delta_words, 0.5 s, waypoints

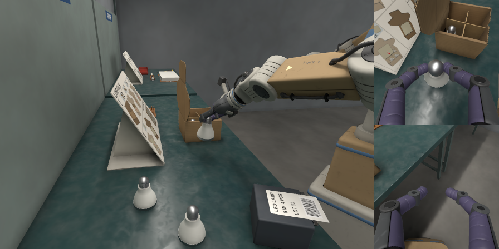R 408 246 1048, -53 64 56, 72 0 69, 30, tips 0 -24 146, 0 23 147. L 80 261 677, -40 64 65, 85 0 53, 20, tips 0 17 146, 0 -19 146. Base. Camera 422, 1 39 92, 100 -2 0

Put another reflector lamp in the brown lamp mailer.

R right 0 close 1i500500500 L left 28 up 40 away 182 tipnear 1 ccw 16 tipright 1 close 15t500485494i500523490 B500500500
